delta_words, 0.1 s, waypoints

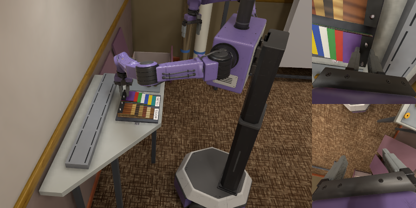R 233 677 1554, 0 100 0, -91 0 -42, 94. L -157 882 1188, 0 100 0, -100 0 8, 25. Base. Camera 935, 1 63 78, 100 -2 0

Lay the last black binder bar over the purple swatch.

R down 1 ccw 1 L down 1 tipaway 0 close 8 B500500500
